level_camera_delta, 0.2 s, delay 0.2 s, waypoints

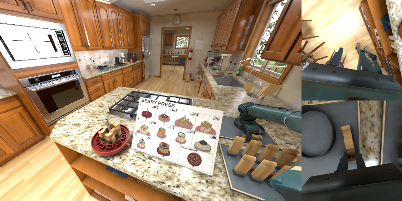R 597 490 445, 37 93 -5, -14 0 -99, 22. L -512 256 106, -1 100 -2, 89 2 45, 52. Base. Camera 527, 0 48 88, 100 0 0

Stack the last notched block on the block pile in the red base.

R500490500500500500489 L500500500 B500500500
